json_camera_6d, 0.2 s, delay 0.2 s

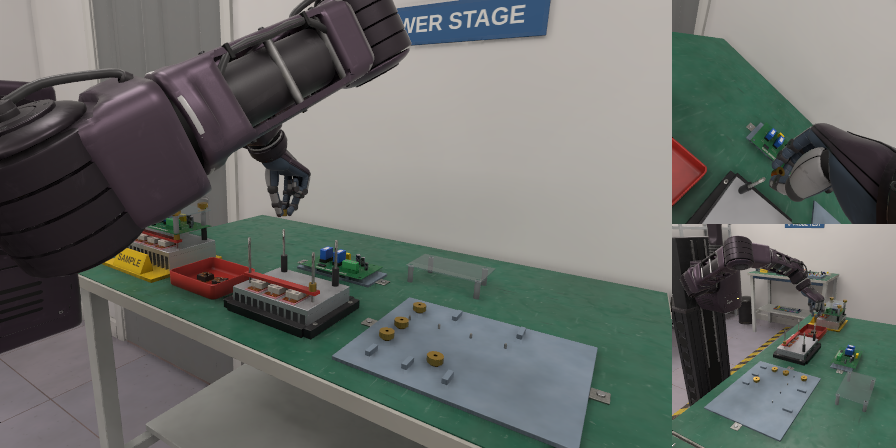R -95 -26 783, -2 97 24, 55 -19 81, 5, tips 13 30 104, 20 47 105, 5 46 105, -9 36 49, -18 35 45. Base. Camera 324, 2 -97 -24
{"arm": {"position": [-0.095, -0.026, 0.783], "rotation": [-0.832, -0.153, 0.533, 0.554, -0.187, 0.812], "gripper": 0.005, "thumb": [0.013, 0.030, 0.104], "index": [0.020, 0.047, 0.105], "middle": [0.005, 0.046, 0.105], "ring": [-0.009, 0.036, 0.049], "little": [-0.018, 0.035, 0.045]}, "base": [0.000, 0.000, 0.000]}

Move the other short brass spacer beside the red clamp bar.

{"arm": {"position": [-0.123, -0.010, 0.755], "rotation": [-0.832, -0.153, 0.533, 0.554, -0.187, 0.812], "gripper": 0.000, "thumb": [0.014, 0.037, 0.102], "index": [0.019, 0.044, 0.104], "middle": [0.005, 0.044, 0.103], "ring": [-0.009, 0.036, 0.049], "little": [-0.018, 0.035, 0.044]}, "base": [0.000, 0.000, 0.000]}
